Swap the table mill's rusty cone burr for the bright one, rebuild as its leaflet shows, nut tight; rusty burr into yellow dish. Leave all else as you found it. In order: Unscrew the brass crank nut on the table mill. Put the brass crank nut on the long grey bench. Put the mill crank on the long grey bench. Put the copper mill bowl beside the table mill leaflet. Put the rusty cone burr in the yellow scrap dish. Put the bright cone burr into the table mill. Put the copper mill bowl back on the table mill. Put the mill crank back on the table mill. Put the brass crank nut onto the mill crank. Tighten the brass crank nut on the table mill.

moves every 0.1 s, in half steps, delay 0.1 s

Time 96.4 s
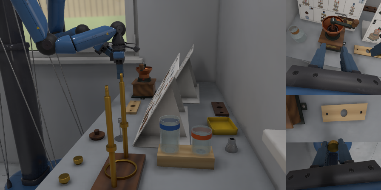C516 R471565541500600500499500400027e393516517 L471541584576564501493510401039e370515634

R482586445499514498500 L578492442500504506500
R489590453499514498500 L576490442500504506500
R493588466500514500500 L566492450500504506500
R498580480500512500500 L552494460500502506500
R499556492 L529496478
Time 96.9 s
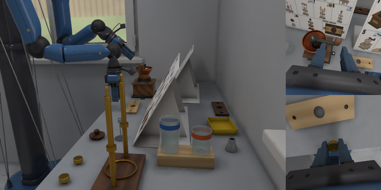C516 R467589528499600501486500401027e390517514 L491539569572569499489511401039e390519616

R500530500497502499515 L508498493
R498512501
hold
hold
L500500500
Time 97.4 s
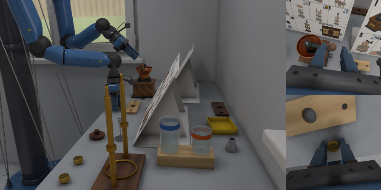C516 R467596527500600499484499401042e391517515 L493538567571570499489510401039e391519615

hold
hold
hold
hold
hold
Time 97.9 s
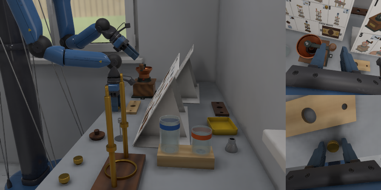C516 R467596527500600500484499401042e391517515 L493539567571570499489510401039e391519615

R500484500 L515528501502504499500
R500470500 L530556503502506499500
R501464502 L534562502
R503464501501500497500 L532552500499502498462
R508468498499500490500 L518530498
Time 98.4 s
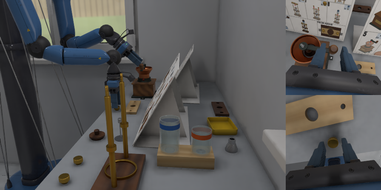C516 R467589528500600500484500401042e389517514 L499550567571570498486511402039e393519614

R513472494496502480480 L506510498
R520472491493504473500 L500500500
R529468491494504468500
R532468490493504466500
R532468488493504464500
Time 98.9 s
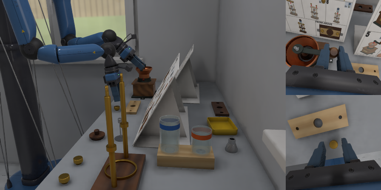C516 R473581525523597495481499402042e380518513 L501552567572569497485511402023e393519614

R532468488493502464500
R532468488493502464500
R532468488493504466500
R534466487493504466500
R532466488493504464500
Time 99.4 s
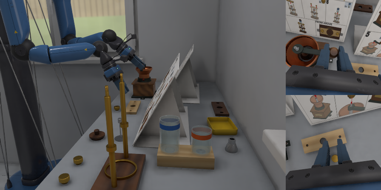C516 R482572522553584488478500402022e372519512 L501552567572569497485511402023e393519614

R530466488493504466500
R525470492493502471500
R521474493495502477500
R511486496498500486500
hold
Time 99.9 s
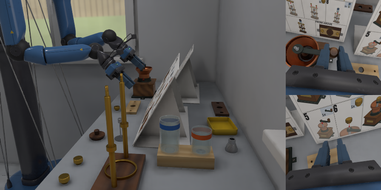C516 R489564519572567482475500403022e369519511 L501552567572569497485511402023e393519614

hold
hold
L499492503494500502500
L499484503486500502500
L499480503486498502500
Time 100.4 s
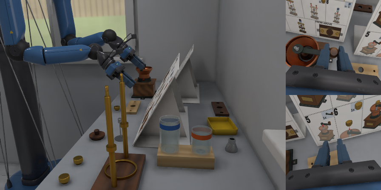C516 R489564519573566482476500403022e368519511 L501551567571570494485507401023e393519615

L501476502490498501500
L501470502494500502500
L498464501
L500462500
R500498500 L496466501
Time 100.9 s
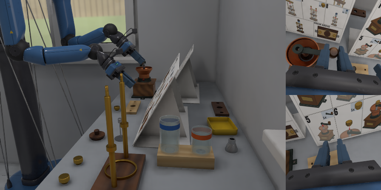C516 R489564519573566482476500403022e368519511 L501543567570571490485500401023e393519614

L479478500500502500500
L460492498500504500500
L435508493500506500500
L414524486500508500500
L413540477500508500500
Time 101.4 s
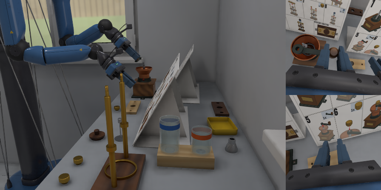C516 R489564519573566482476500403022e369519511 L490541566570571487482500402023e384519621

L423556470500508500500
L438570465500510500500
L454582462500510500500
L468590464500510500500
L479592467500510500500
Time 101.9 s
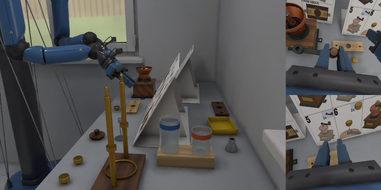C516 R489564519573566482476500403022e369519511 L472560558569570482474501404023e379518628

L487594473498510501500
R499496504 L493596477498508501500
R503484528500496500500 L496590487501508502500
R509468556500488500500 L498576492501508502500
R513454574500484500500 L499554498
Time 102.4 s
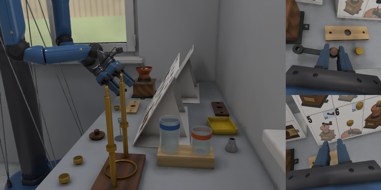C516 R489562524574566484478500402022e370519511 L469586551567571476466500406023e383519624

R512446582500482500500 L500532500500502500515
R511446587500480500500 L498514501
R514448590500480500500
R513460594500482500500 L500500500
R515470598500482500500
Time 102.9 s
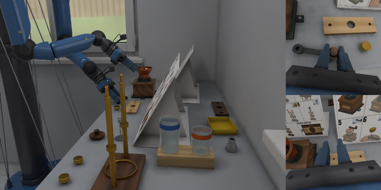C516 R493548547575566497496500400022e378519515 L469592551566570475464500407034e384519623

R515482600500480500500
R513490601500480500500
R511490587500484500500
R509488568500486500500
R504492539
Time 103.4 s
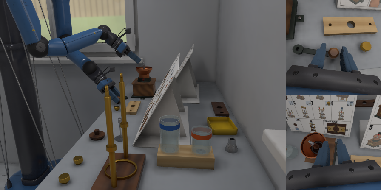C516 R497543573575566509512499401022e388516524 L469592551566571475464500407038e384519623

hold
hold
R499498498
R502502499 L498496501
R518526503503498501500 L493486504
